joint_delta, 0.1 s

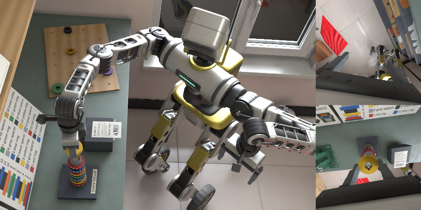R joints 106 5 -87 39 -83 105 75, 573 -82 259, -1 1 -100, -63 -78 0, 54. L joints 13 105 22 125 124 -108 42, 260 338 285, 0 0 -100, 0 -100 0, 110. Torso joints 353. Base. Camera 917 488 1323, -50 -37 -78, -69 72 9

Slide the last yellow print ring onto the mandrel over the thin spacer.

R500498500497499499499490 B500500500
